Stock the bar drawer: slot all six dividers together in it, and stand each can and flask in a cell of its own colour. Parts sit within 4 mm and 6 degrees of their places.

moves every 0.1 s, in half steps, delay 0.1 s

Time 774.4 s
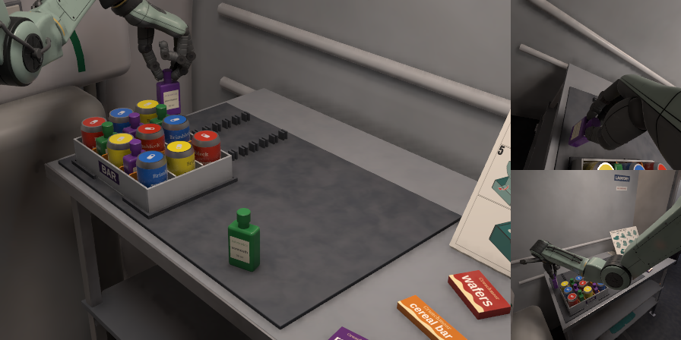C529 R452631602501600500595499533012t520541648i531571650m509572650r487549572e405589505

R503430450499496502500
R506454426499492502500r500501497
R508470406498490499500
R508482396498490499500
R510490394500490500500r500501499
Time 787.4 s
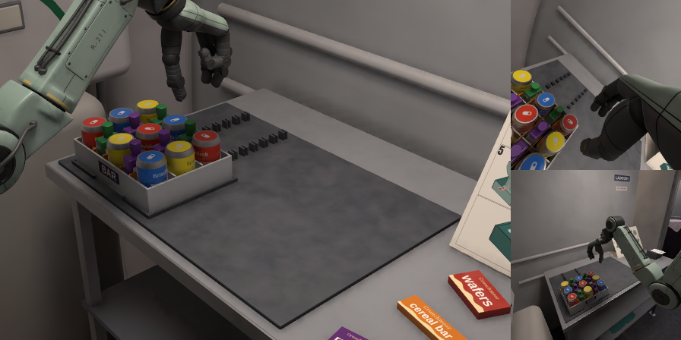C529 R474611531503600500563498578059t519517649i531595650m508595650r487548579e408608459

R507480478
R502494494
hold
hold
hold
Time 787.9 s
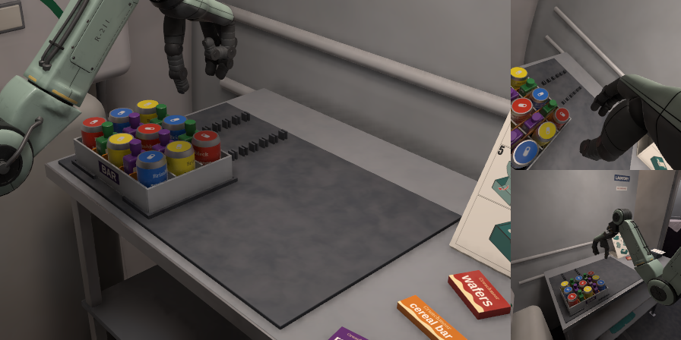C529 R475607526503600499563499578060t519517649i531595650m508596650r487548579e409608460

hold
hold
hold
hold
hold
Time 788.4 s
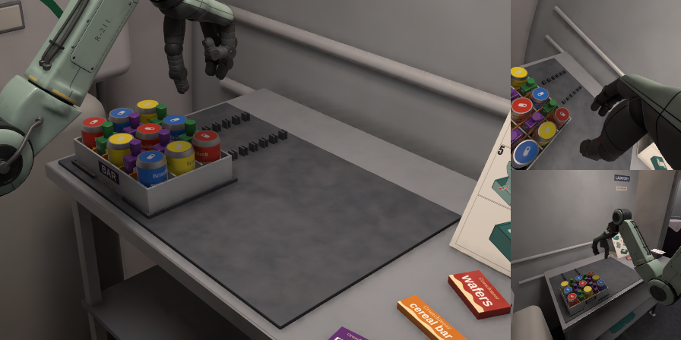C529 R475607526503600499563499578060t519517649i531595650m508596650r487548579e409608460

hold
hold
hold
hold
hold
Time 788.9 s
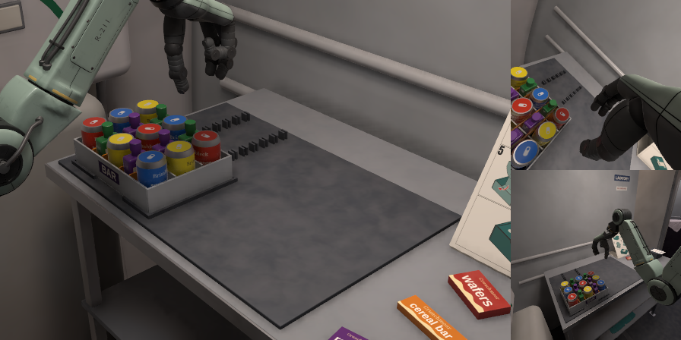C529 R475607526503600499563499578060t519517649i531595650m508596650r487548579e409608460

done
